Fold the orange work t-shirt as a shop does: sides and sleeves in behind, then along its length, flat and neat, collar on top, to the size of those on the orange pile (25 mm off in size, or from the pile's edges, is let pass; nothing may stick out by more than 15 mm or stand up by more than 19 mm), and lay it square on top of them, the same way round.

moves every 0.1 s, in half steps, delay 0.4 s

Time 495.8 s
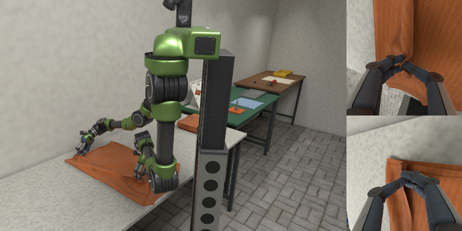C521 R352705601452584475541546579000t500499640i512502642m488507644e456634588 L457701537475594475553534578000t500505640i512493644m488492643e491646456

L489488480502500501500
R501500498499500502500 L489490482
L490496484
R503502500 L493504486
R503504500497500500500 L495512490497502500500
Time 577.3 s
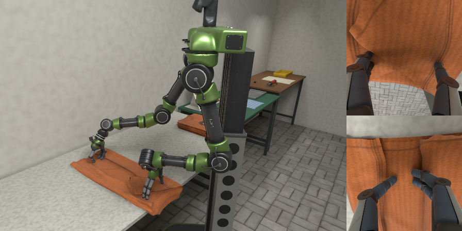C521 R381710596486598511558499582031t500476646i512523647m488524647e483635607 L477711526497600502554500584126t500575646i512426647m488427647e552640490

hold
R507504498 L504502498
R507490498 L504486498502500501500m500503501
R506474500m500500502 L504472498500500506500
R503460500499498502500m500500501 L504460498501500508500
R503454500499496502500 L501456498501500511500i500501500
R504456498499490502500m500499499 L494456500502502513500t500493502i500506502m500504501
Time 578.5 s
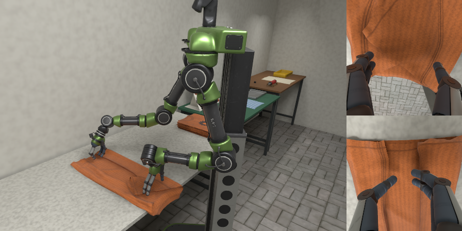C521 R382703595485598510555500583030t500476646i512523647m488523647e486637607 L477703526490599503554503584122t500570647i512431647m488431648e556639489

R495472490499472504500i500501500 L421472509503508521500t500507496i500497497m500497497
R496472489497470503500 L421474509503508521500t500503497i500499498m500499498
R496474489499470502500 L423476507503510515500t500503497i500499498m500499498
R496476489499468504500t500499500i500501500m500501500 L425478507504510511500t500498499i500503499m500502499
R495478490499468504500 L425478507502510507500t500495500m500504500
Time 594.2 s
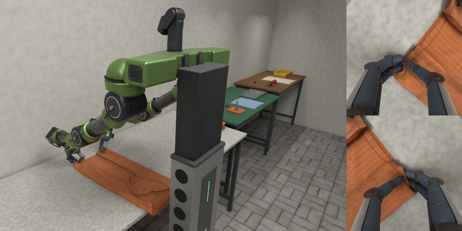C521 R381711624469594486466503594000t500491643i512509645m488509644e460630601 L353711588505594534600497494002t500509643i512490645m488491645e396630518

R507500492t500520487m500481491 Lt500481487m500519490
Lt500481488i500515492m500519490
Lt500483490i500513493m500518491
Lt500488494i500509496m500513494
Lt500493497i500505498m500509497
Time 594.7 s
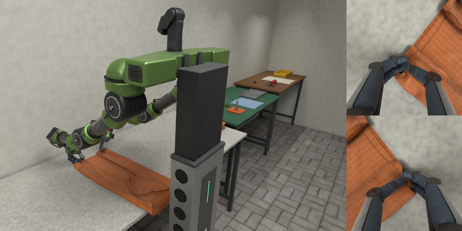C521 R382711623469594486466503594000t500497640i512503643m488506643e461632600 L354711588505594534600497494000t500501640i512498642m488495644e398633517

Lt500492496i500506497m500510496
L504500498t500489494i500510495m500513494
Lt500485492i500512494m500515493
Lt500483489i500515492m500517491
Lt500480487i500517491m500520489
Lm500521489
Lt500480487i500516491
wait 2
R503498497502500501500 L504496498502500501500
R504492495 L505492497
R504488495503500505500 L505486497503500505500
R505482497503500505500i500483491 L504482495503500505500t500482489i500515492m500519490
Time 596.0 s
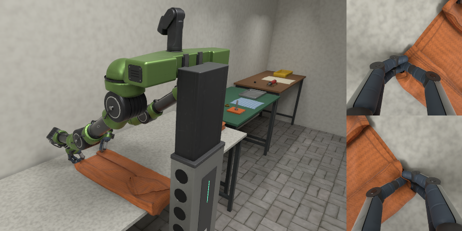C521 R382711623469594486466503594000t500497640i512503643m488506643e462633600 L354711588505594534600497494000t500500640i512499643m488495644e398633517

R505478497505500507500 L504478495505500507500t500487493i500510495m500515493
R505476497505500507500 L504476495505500507500t500492496i500506497m500510495
R505478497505500507500t500521487 L504478495505500507500t500495498i500504498m500508497
R505478497505500507500 L504478498505500507500
R505478497505500507500 L504478498505500507500t500494498
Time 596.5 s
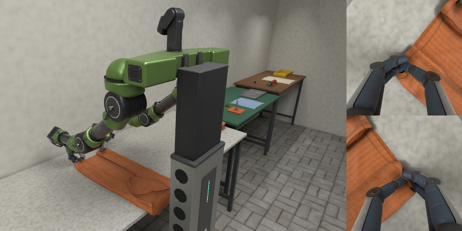C521 R382709622467593487466501594000t500497640i512503643m488506643e464637598 L355709587503594535600499494000t500500640i512499643m488495644e401637515

R503478497505500507500m500481490 L504478498506500505500
R503482497503500505500 L505482497506500505500i500506497
R503484497503500505500 L503484497505500504500t500493497i500507497m500509496
hold
L501494498
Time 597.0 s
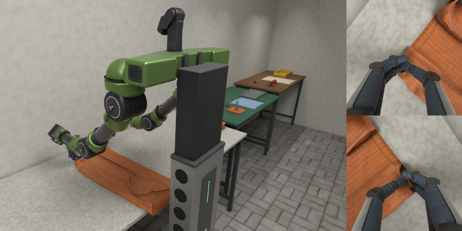C521 R383705622462592491466496594000t500497640i512503643m488506644e469642595 L355705587498592538600505494000t500501641i512497644m488495645e405642512

hold
Lm500510495
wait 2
R503504500503500503500 Lt500495498i500506498m500508496
R503512500505500507500 Lt500502501i500500499m500502499
R504518498508500509500 Lt500511503i500492501m500494500
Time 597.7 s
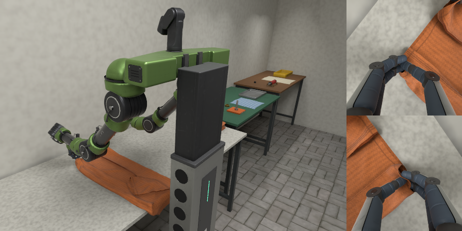C521 R383702622460591492466493594000t500497640i512503643m488506644e471645593 L355702587496591541600507494000t500501641i512497644m488495646e406644510

R503522497509500513500 Lt500512504i500492502m500494501
R503522497509500513500 Lt500517504i500489502m500489501
R503522497508500512500 Lt500509502i500494501m500493501
R501516498508500509500 L503496497500496500500t500508500i500492500m500492500
R502512501 L502494494498492499500t500503500i500496500m500497500
R498502509t500514492i500489495m500486494 L502490494498488499500t500505500i500493501m500494500
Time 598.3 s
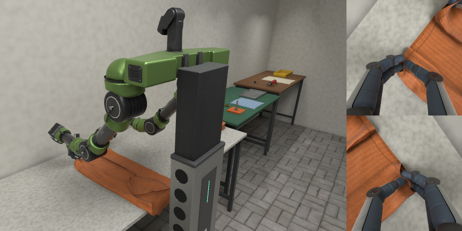C521 R383706622454589497467486593000t500497640i512503643m488506644e474648591 L355702587496591541600507494007t500513645i512489646m488488647e406644510

R495496515502500501500t500499501i500502501m500499500 L501488493496486499500i500495500m500496500
R494494516t500489505i500511504m500508503 L502488491496486499500t500506500i500494500m500494500
R497494513t500486505i500514504m500510503 L502488491497484497500t500503500m500497500
R496496510t500483504i500515502m500513502 L504488490497482497500t500504500i500495500m500496500
R499496507t500493502i500507501m500506501 L504486490495480496500i500497500
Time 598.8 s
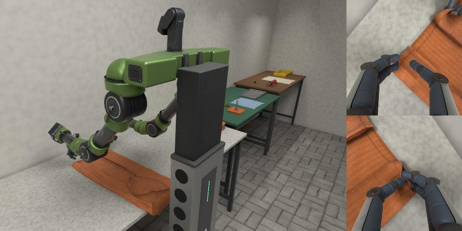C521 R383709623450587500467482593000t500496641i512503643m488506644e476650589 L355702586495592540600506499023t500521646i512481647m488480647e407645509

R499496507t500494500i500506500m500506500 L504484490495480496500
R499496507 L504486490495478496500
R494498510t500496500i500504500m500505500 L502486489495478496500
R490500515t500497500m500503500 L501488490495478496500
R486500517 L501486490495478496500
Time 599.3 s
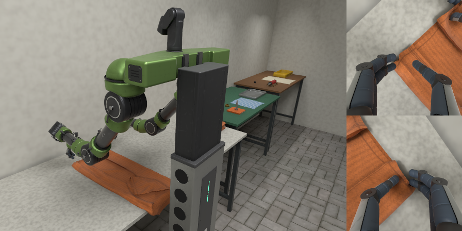C521 R381708626450587500468481593021t500480646i512519647m488518647e474647592 L355699584492593535599504513035t500527646i512474647m488475647e410648507

R486498517 L502490489495476496500
R483496517 L502490489495476496500
R486494517 L502492489495476496500
R490484515 L502492489495478496500
R496476510 L504492490494478498500
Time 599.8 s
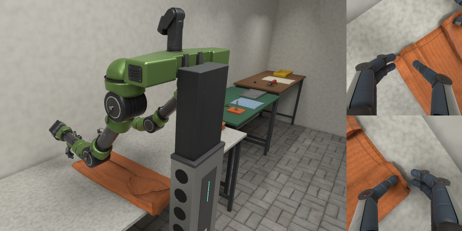C521 R379708629450587500467482593029t500476646i512522647m488523647e472645594 L355697583489594531596502527036t500527646i512474647m488474647e411649506

R506466505 L504494490494478498500
R514464502500502500500 L504494490495478496500
R518470497498508499500 L502496489495478496500
R517476496495514496500i500501500m500501500 L501496490495478496500
R515482495494520492500 L501498490497480497500
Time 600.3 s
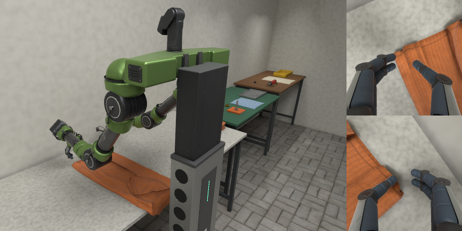C521 R377706632450587500468481593030t500476646i512523647m488523647e468640597 L355695580487596525590501543036t500527646i512474647m488474647e413651504

R515484495492524491500t500499500 L502498491497482497500
R517484493492528491500 L502500491497484497500
R518486492494532489500i500501500m500501500 L501498493497484497500
R518484492492534488500 L501498493497486497500
R518484492492534488500t500499500 L502498494496488499500
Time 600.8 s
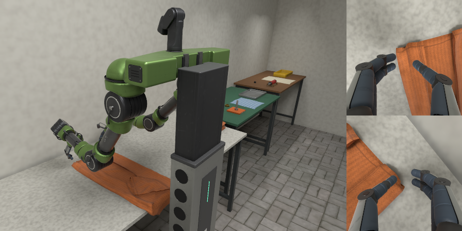C521 R380700632453588502475484596030t500476646i512523647m488523647e471644596 L355695578486597520583500556036t500527646i512474647m488474647e415653503

R521488491492534488500 L501498496497492500500
R521490491492534488500i500501500m500501500
R521490491489536488500 L501498498
R519492493489536488500
R518494492491534489500
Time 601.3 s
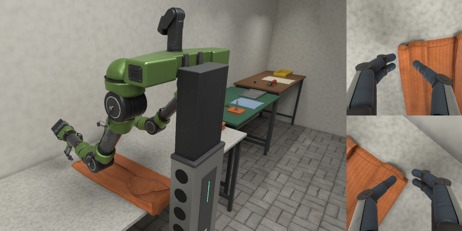C521 R383698631461592507497491600033t500474646i512524647m488524647e474647593 L355695577486598516576500565036t500527646i512474647m488474647e416654502

R519496493492532488500t500499500
R517498493494530489500
R515498495494528489500
R515498495494526492500
R512498495494522492500
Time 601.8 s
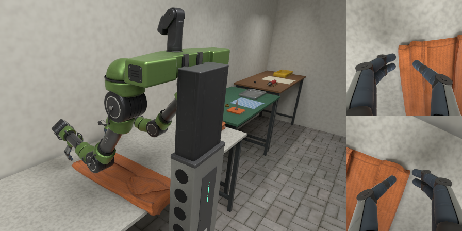C521 R388696629473596509524498597034t500474646i512525647m488525647e477650590 L355695577486598516575501566036t500527646i512474647m488474647e416654502

R510498495497516495500
R505498497
hold
hold
hold
